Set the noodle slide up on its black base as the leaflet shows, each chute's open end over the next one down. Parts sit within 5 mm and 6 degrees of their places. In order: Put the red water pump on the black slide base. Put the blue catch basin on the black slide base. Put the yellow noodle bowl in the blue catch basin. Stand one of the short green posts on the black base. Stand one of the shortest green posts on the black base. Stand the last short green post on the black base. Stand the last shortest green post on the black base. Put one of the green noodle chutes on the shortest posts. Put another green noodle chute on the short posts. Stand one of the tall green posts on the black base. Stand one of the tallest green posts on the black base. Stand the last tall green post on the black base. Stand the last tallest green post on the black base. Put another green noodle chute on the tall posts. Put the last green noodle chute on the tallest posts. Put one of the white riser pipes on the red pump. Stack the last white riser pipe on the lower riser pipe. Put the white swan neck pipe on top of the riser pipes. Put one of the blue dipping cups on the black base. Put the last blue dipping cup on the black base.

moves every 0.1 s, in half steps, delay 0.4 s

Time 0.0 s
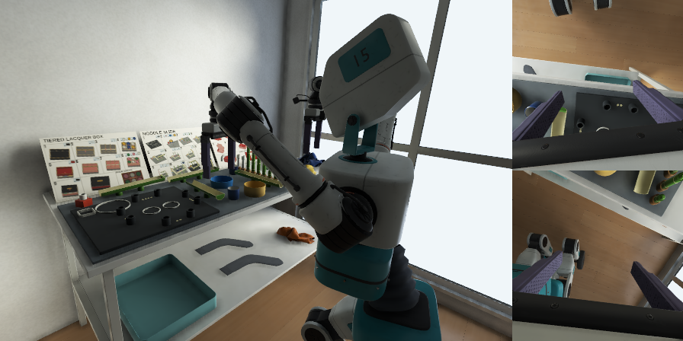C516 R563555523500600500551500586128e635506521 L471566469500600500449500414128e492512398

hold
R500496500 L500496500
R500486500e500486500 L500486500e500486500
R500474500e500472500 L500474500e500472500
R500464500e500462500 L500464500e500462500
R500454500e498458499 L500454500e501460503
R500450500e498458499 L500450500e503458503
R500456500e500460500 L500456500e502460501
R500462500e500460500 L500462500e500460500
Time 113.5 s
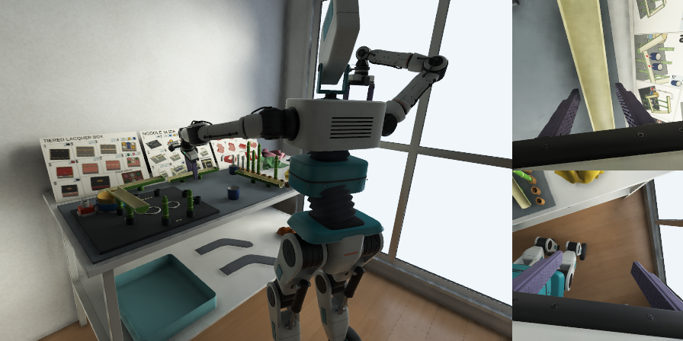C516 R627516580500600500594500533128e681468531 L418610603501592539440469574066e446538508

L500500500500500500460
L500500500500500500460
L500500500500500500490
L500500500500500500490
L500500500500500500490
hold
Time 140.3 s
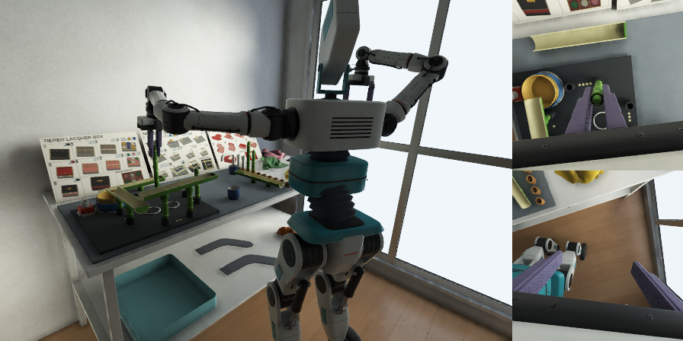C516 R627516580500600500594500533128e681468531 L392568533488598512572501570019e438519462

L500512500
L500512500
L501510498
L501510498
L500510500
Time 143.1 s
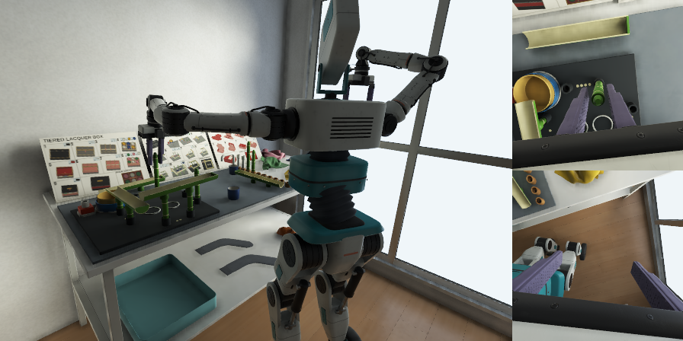C516 R627516580500600500594500533128e681468531 L392576533487599512572501570034e438521461

hold
hold
hold
hold
L500478500500500500506
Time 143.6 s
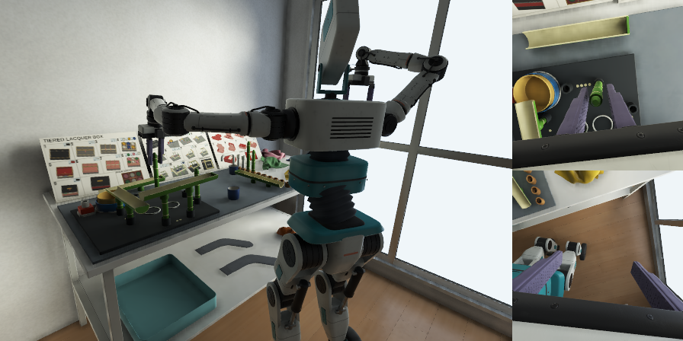C516 R627516580500600500594500533128e681468531 L392576533487599512572501570034e438521461

L498452499
L500434500
L504428501
L515438512500500500500
L530456527
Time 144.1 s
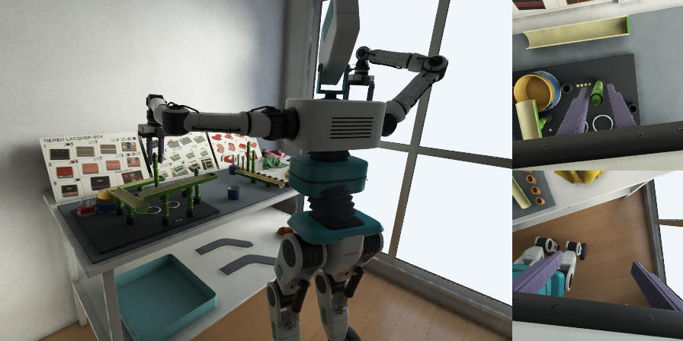C516 R627516580500600500594500533128e681468531 L392573533487598512572501570034e438520462

L552476548502500501500
L571490566503500503500
L579498573
L581502574502500501500
L581502574504500501500e500486543
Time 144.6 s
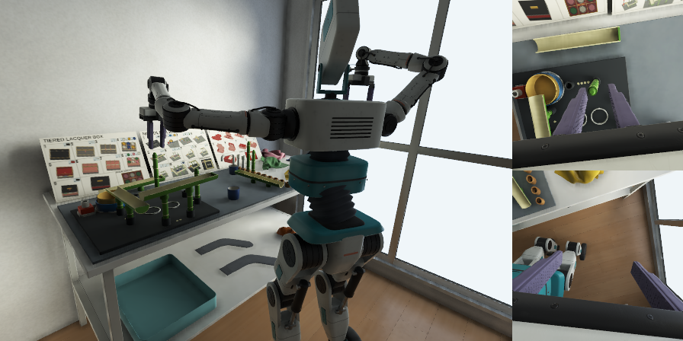C516 R627516580500600500594500533128e681468531 L397557537487598513572500570040e438517467

L581502574504500501500
L581502574504500501500
L581506572504500501500
L581506572
L579504573504502501500
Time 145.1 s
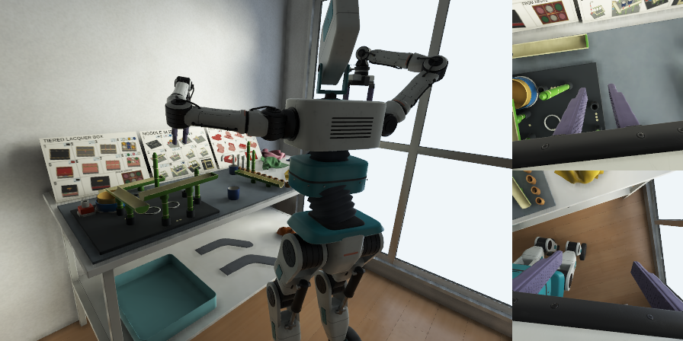C516 R627516580500600500594500533128e681468531 L419557558484598515571501570040e437515478

L579504573503502503500
L581504574503500503500
L581506574504500501500
L581506574504500501500e536488574
L579504573504500501500
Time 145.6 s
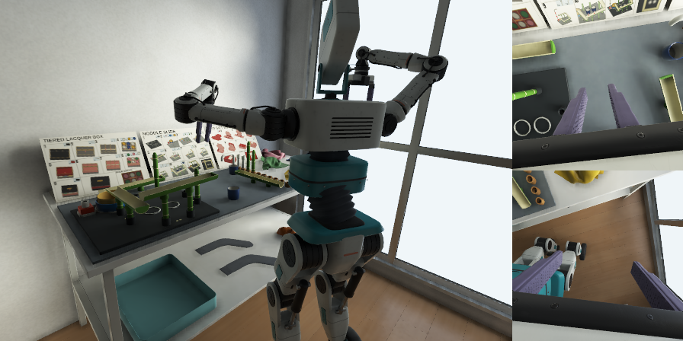C516 R627516580500600500594500533128e681468531 L441558578482597518572500570040e441513497

L579504573503500503500
L581506574503500503500
L581506574506500502500
L580504572
L580506572504502501500
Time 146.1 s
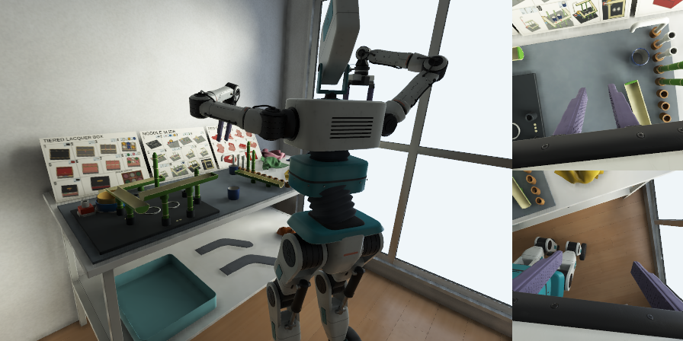C516 R627516580500600500594500533128e681468531 L464559599480596520571500570040e453510519

L581508574505502504500
L577514573
L569534561504500501500
L554556549504500501500
L529566531
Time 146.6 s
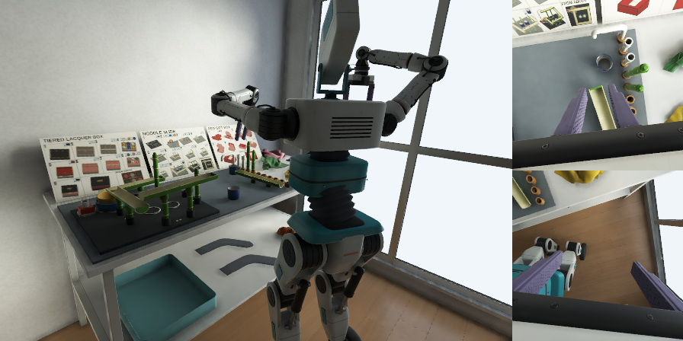C516 R627516580500600500594500533128e681468531 L487561619478595522572500570040e473510539

L510570513
L501572503502500501500
L500570500
L497558501
L500544500
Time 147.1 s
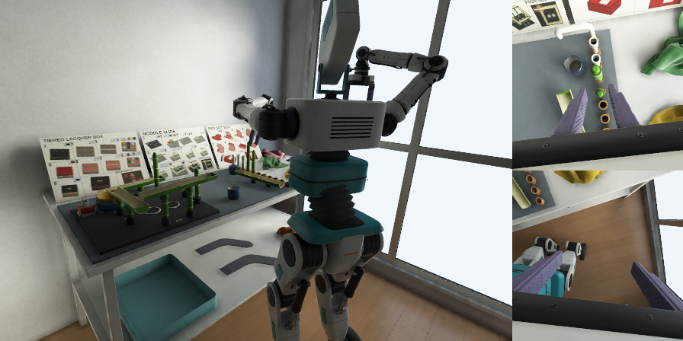C516 R627517580500600500594500533128e681468531 L501574632476594524571500570040e488517547

L500524500
L500506500
hold
hold
L498500499500500500460
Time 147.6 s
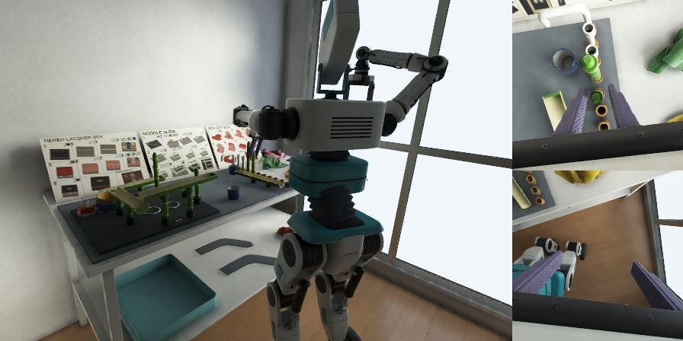C516 R627516580500600500594500533128e681468531 L501590632476594524572500570040e488524547

hold
L500500500
hold
hold
hold
hold
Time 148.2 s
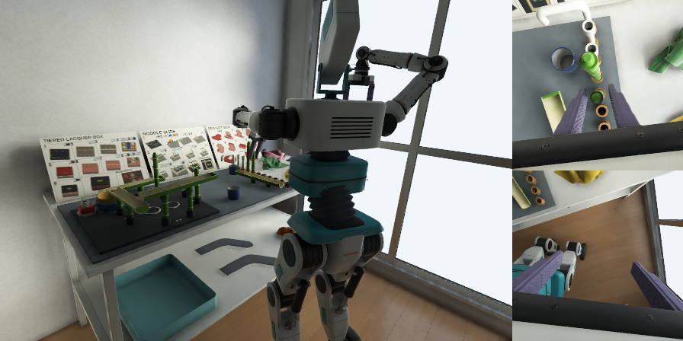C516 R627516580500600500594500533128e681468531 L501590632476594524572500570026e487524547

hold
L500478500
L498454499
L493442491
L485442479
L464448454
L445458432
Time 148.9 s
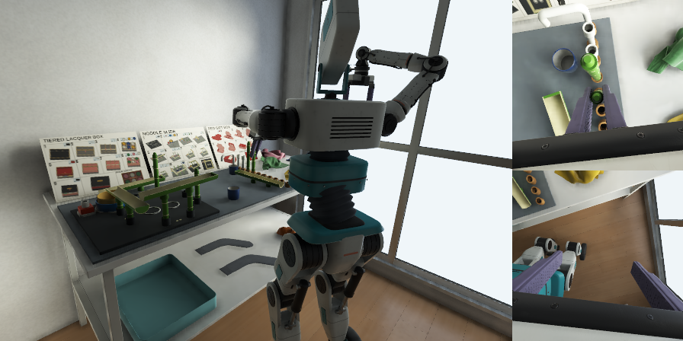C516 R627516580500600500594500533128e681468531 L501585632476594525572500570019e487521547

L435472419
L434484415
L434494415
L433498414
L431498411e431496413
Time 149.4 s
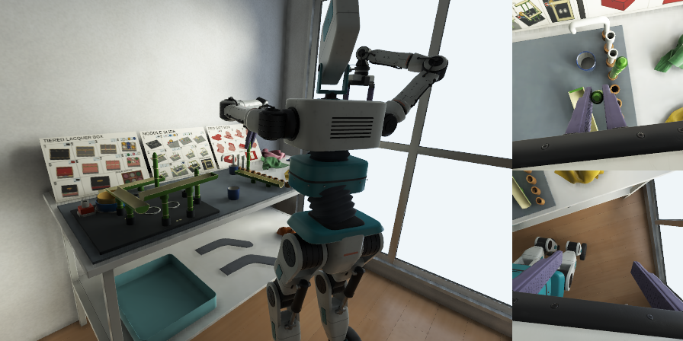C516 R627516580500600500594500533128e681468531 L490573618476594525572500570019e468515536

L431498411
L433500414
L433500414
L433498414
L433498414
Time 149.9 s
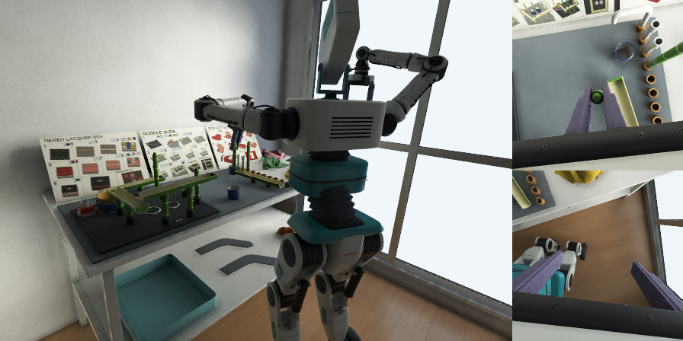C516 R627516580500600500594500533128e681468531 L471571594476594525572500570019e448515513

L432500416
L432500416
L433502414
L433504414
L433506414
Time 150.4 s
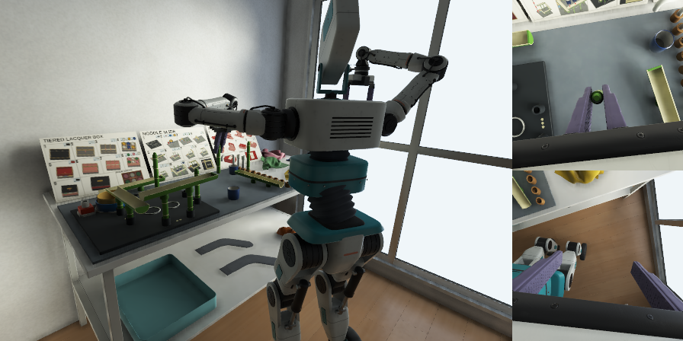C516 R627516580500600500594500533128e681468531 L452571570476594525572500570019e438518485

L434508416
L436512417
L440518423
L457526445
L476530469e512508468
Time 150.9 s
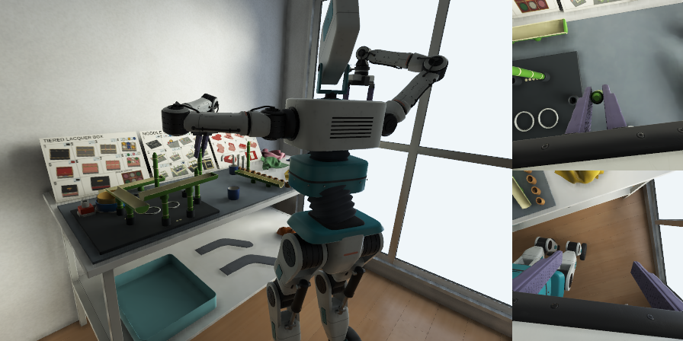C516 R627516580500600500594500533128e681468531 L435572549476594525572500570019e438520462

L488520487e505508487
hold
hold
hold
hold
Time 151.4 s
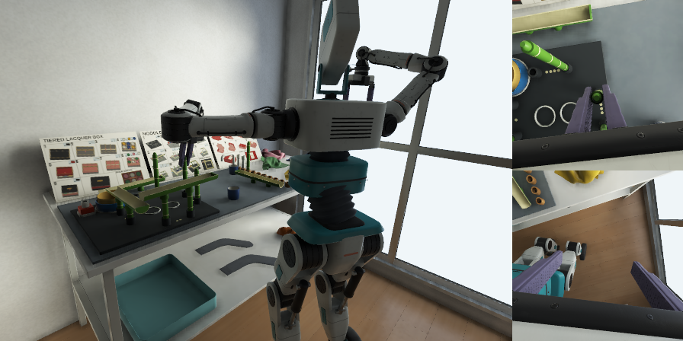C516 R627516580500600500594500533128e681468531 L423578533476594524572500570019e444523442

L502504501
L500508500
L500510500
L500512500
L500512500
L500512500
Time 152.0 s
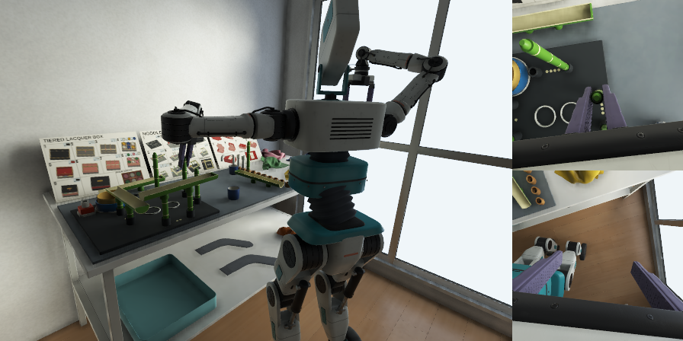C516 R627516580500600500594500533128e681468531 L423579533476594524572500570019e444523442

L500510500
L500510500
L500510500
L500512500
L500512500
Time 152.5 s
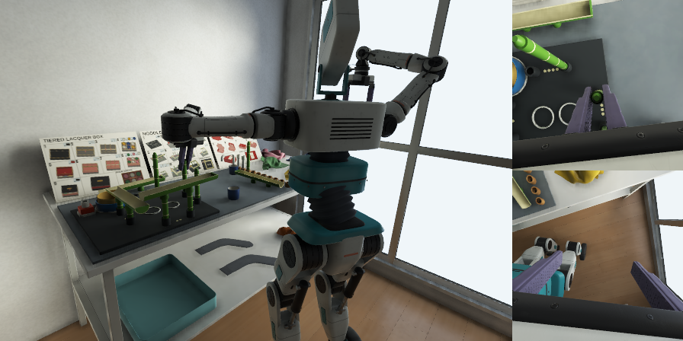C516 R627516580500600500594500533128e681468531 L423582533476594524572500570019e444523442

L500510500
L500510500
L500510500
L500510500
L500510500
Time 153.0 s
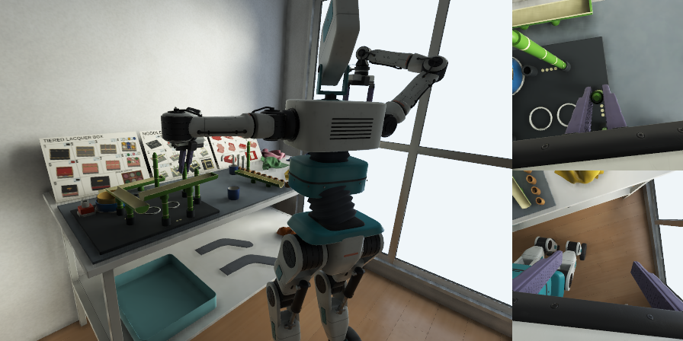C516 R627516580500600500594500533128e681468531 L423585533476594524572500570019e444523442

hold
hold
L500500500
hold
hold
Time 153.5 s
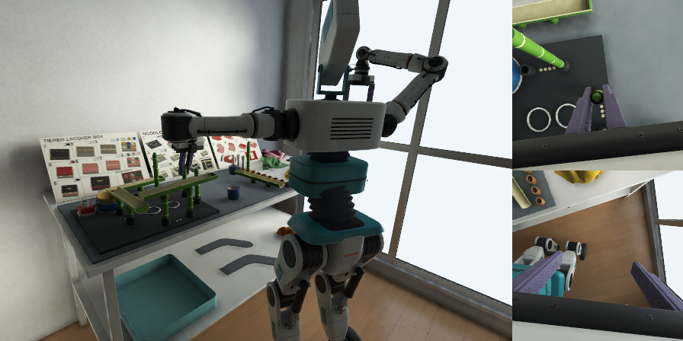C516 R627516580500600500594500533128e681468531 L423587533476594525572500570019e444523442

hold
hold
L500500500500500500515
hold
hold
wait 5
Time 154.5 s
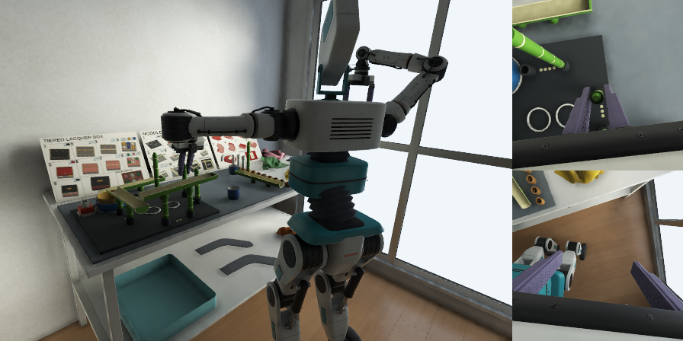C516 R627516580500600500594500533128e681468531 L423587533476594524572500570034e444523442

hold
hold
L500480500500500500506
L500456500
L500438500
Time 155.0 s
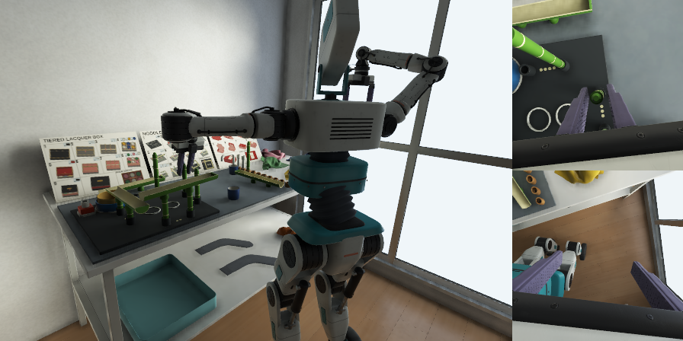C516 R627516580500600500594500533128e681468531 L423587533476594524572500570034e444523442

L501430503
L508438512500502500500
L516448525
L532462551501504503500
L546474574501504503500
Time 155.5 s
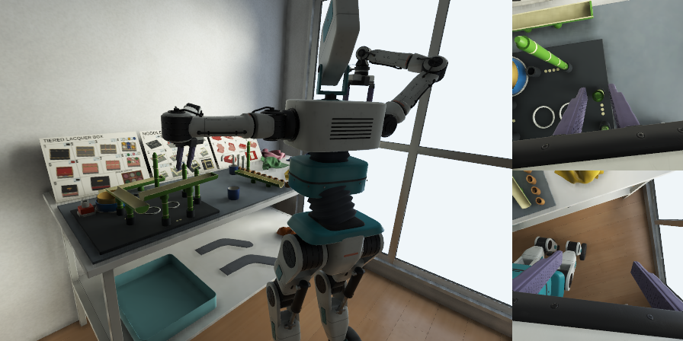C516 R627516580500600500594500533128e681468531 L423577533476594525572500570040e444523443

L555480586503506503500
L556482588504506501500
L557482586504506501500
L557484586503506503500e496482588
L556486588503506503500e501482591
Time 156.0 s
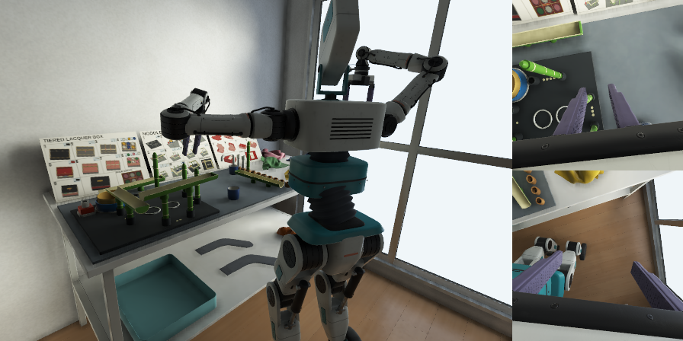C516 R627516580500600500594500533128e681468531 L431565547476593526574500567040e438521459

L556484588506506502500
L557488586504506501500
L556490588503506503500
L558490589505508504500
L559490587506508502500
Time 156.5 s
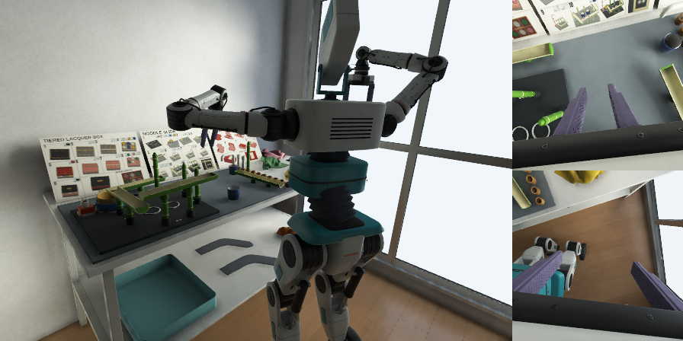C516 R627516580500600500594500533128e681468531 L447560571475592530578500563040e438518486

L556492588506506502500
L556494588506506502500e543486577
L556496588506506502500
L556496588506506502500
L559500587506506502500
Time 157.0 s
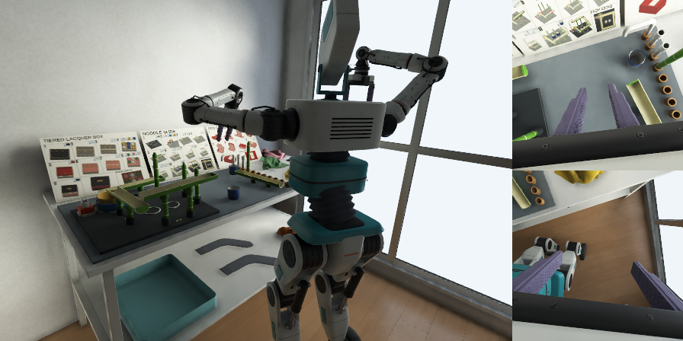C516 R627516580500600500594500533128e681468531 L463557596475590535581500558040e447515511

L558502589506508502500
L556502588506508502500
L555506586505506504500
L550516577503506503500
L540526563504506501500
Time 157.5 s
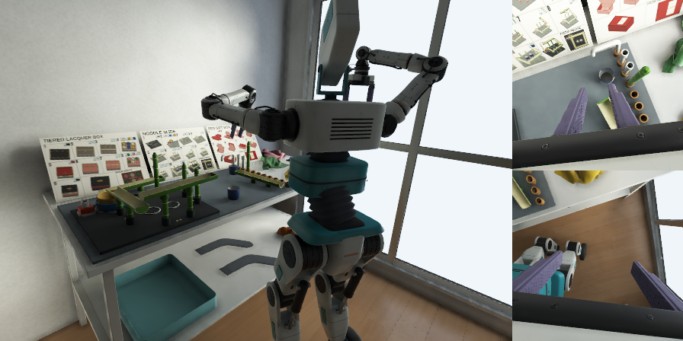C516 R627516580500600500594500533128e681468531 L480557620475588539584500554040e463513531

L522538538
L507550516
L499560504
L497562501
L500556500
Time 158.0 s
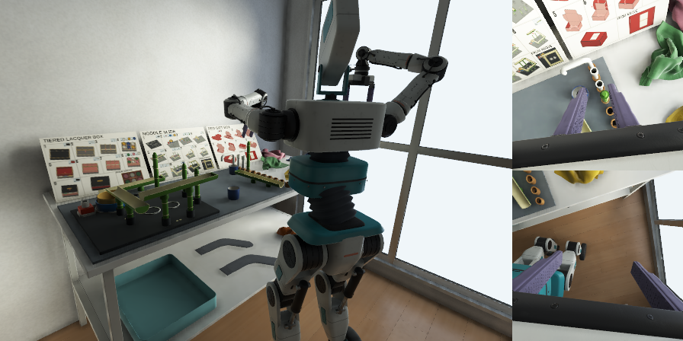C516 R627517580500600500594500533128e681468531 L493561641476587543587500549040e481515544

L500542500
L500522500
hold
hold
hold
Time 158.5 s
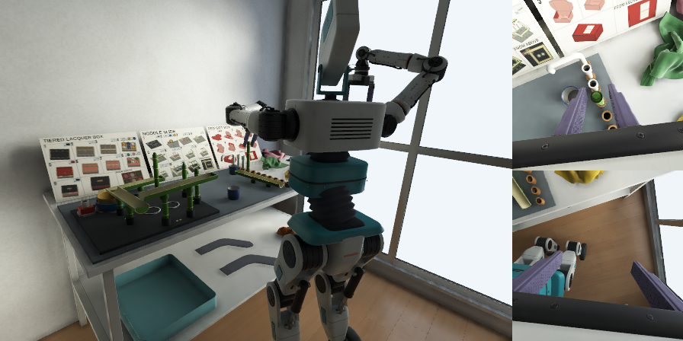C516 R627516580500600500594500533128e681468531 L493576642476587543587500549040e480522544

L500500500500500500460
hold
hold
hold
hold
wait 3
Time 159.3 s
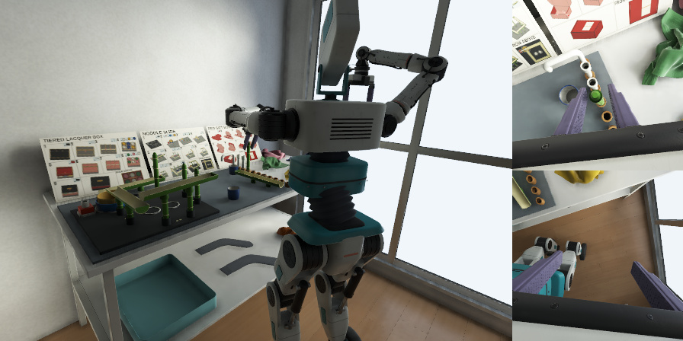C516 R627516580500600500594500533128e681468531 L493578642476587543587500549021e480523543

L500476500
L499454497
L493442491
L481442482
L458448458
L440454438
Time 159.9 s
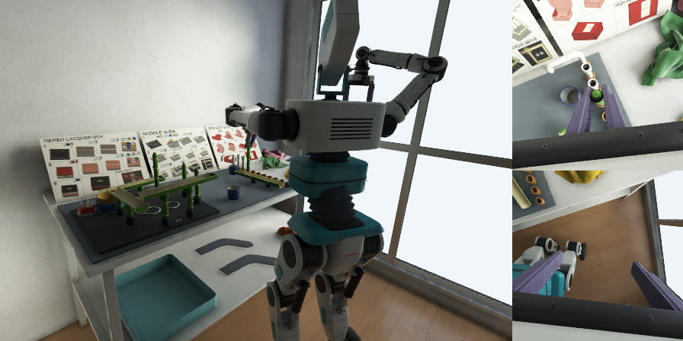C516 R627516580500600500594500533128e681468531 L493573641476587543587500549019e480521543

L429460428
L428464425
L428468425
L428468425
L426466424
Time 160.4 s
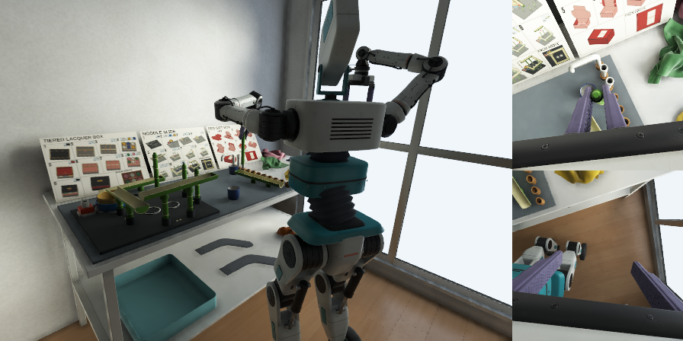C516 R627516580500600500594500533128e681468531 L481559629476586544587500549019e464515533

L426466424
L428466425
L429466428e465490424
L429466428
L428466425
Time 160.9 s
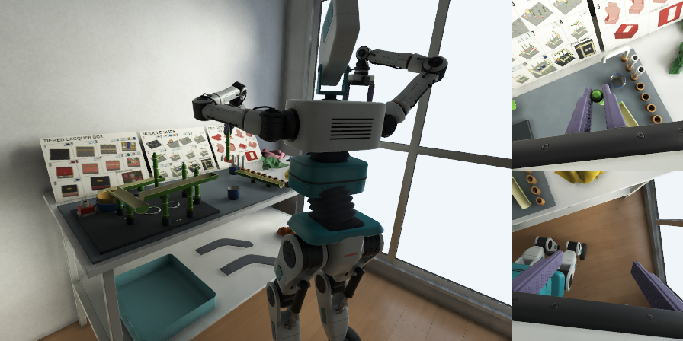C516 R627516580500600500594500533128e681468531 L461550608476586544587500549019e448513512

L428468425
L428466427
L429466428
L429466428
L430466426
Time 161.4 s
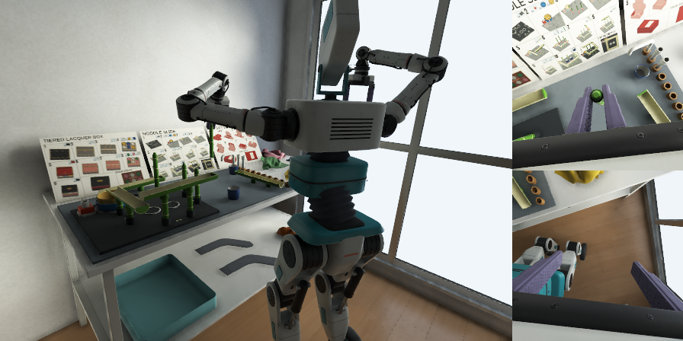C516 R627516580500600500594500533128e681468531 L441540587476587544587500549019e440513491

L428466425
L428466427
L428466427
L429466428
L430466426
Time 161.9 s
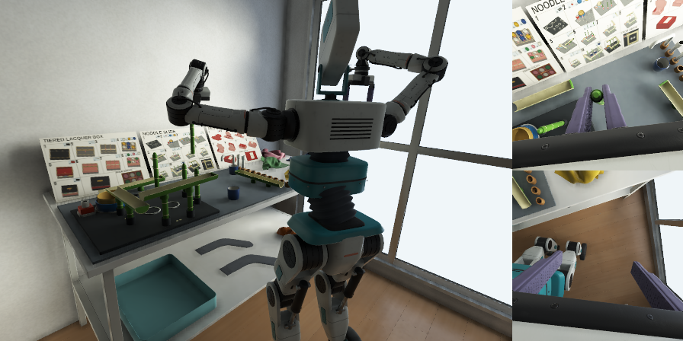C516 R627516580500600500594500533128e681468531 L421531566476587544587500549019e438514474

L428466425
L428468427
L428480427
L431498428
L442532439
